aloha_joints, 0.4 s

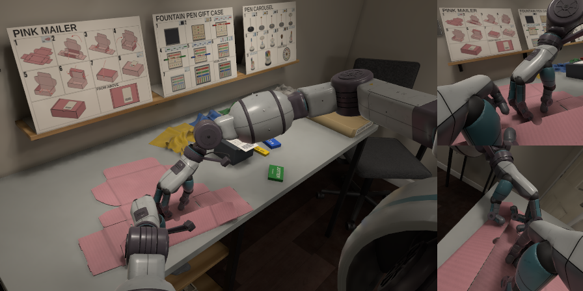R joints 102 35 -103 90 102 -39 -37, 716 -16 23, 0 -1 -100, 17 99 -1, 26, tips 21 36 153, 29 80 154, 6 83 154. L joints 37 35 -30 113 31 -42 35, 688 72 41, 23 -49 -84, -92 16 -35, 16, tips 24 -33 132, 25 -84 135, 9 -54 93. Torso joints 476. Base. Camera 109 525 763, 55 -65 -52, -72 -69 10
[0.641, 0.612, -0.525, 1.980, 0.545, -0.729, 0.618, 0.14, 0.024, -0.033, 0.132, 0.025, -0.084, 0.135, 0.009, -0.054, 0.093, 1.785, 0.617, -1.793, 1.564, 1.787, -0.677, -0.637, 0.21, 0.021, 0.036, 0.153, 0.029, 0.080, 0.154, 0.006, 0.083, 0.154, 0.476, 0.000, 0.000, 0.000]

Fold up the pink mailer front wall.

[0.649, 0.617, -0.529, 1.982, 0.551, -0.744, 0.615, 0.14, 0.022, -0.032, 0.135, 0.025, -0.084, 0.136, 0.009, -0.054, 0.093, 1.779, 0.612, -1.799, 1.555, 1.784, -0.682, -0.642, 0.24, 0.021, 0.033, 0.153, 0.030, 0.082, 0.155, 0.006, 0.083, 0.155, 0.475, 0.000, 0.000, 0.000]
